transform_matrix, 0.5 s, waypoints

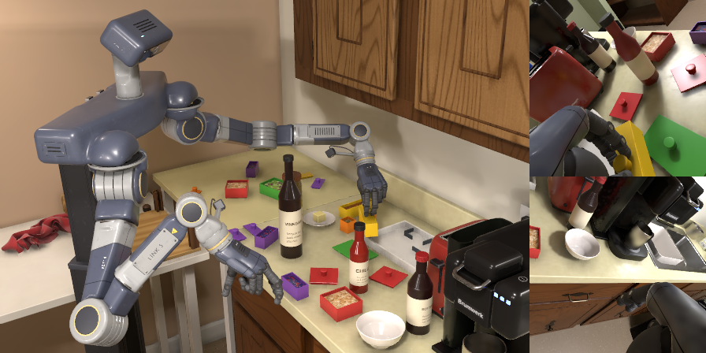R 379 -255 200, 0 0 -100, 100 0 0, 96, tips 15 -12 123, 23 106 124, 6 106 125, -10 40 66, -22 39 60. L 592 349 121, 4 -5 -100, -38 92 -6, 10, tips 15 -34 124, 25 -59 126, 6 -58 125, -10 -43 56, -22 -42 51. Base. Camera 691 -1376 971, -21 90 -39, 98 21 -5
right matrix: 0.000 1.000 -0.002 0.379 1.000 0.000 0.001 -0.255 0.001 -0.002 -1.000 0.200; gripper: 0.096; thumb: 0.015 -0.012 0.123; index: 0.023 0.106 0.124; middle: 0.006 0.106 0.125; ring: -0.010 0.040 0.066; little: -0.022 0.039 0.060
left matrix: -0.923 -0.383 0.039 0.592 -0.385 0.922 -0.049 0.349 -0.018 -0.060 -0.998 0.121; gripper: 0.010; thumb: 0.015 -0.034 0.124; index: 0.025 -0.059 0.126; middle: 0.006 -0.058 0.125; ring: -0.010 -0.043 0.056; little: -0.022 -0.042 0.051
base: 0.000 0.000 0.000

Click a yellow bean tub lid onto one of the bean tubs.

right matrix: 0.000 1.000 -0.002 0.379 1.000 0.000 0.003 -0.255 0.003 -0.002 -1.000 0.200; little: -0.021 0.039 0.060
left matrix: -0.722 -0.689 0.062 0.624 -0.692 0.722 -0.032 0.344 -0.023 -0.066 -0.998 0.114; gripper: 0.000; thumb: 0.016 -0.044 0.121; index: 0.023 -0.055 0.124; middle: 0.006 -0.053 0.123
base: 0.000 0.000 -0.001
